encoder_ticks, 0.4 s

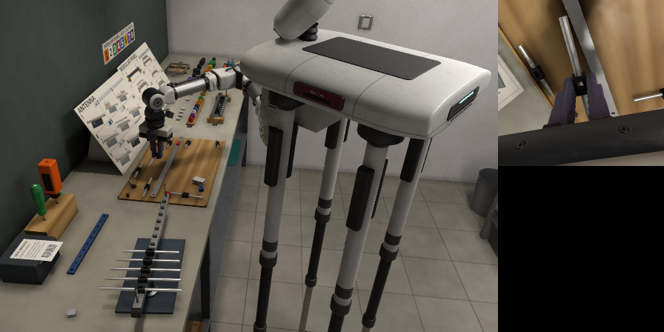R joints 35 98 -93 113 95 -84 -40, 668 166 101, 1 1 -100, -89 -46 -1, 15. Torso joints 679. Base. Camera -475 970 917, 55 -64 -53, -74 -67 4
2450,3159,991,3334,3132,1095,1592,15,679,0,0,2048

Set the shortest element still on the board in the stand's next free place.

2367,3205,1035,3420,3187,1089,1947,0,679,0,0,2048
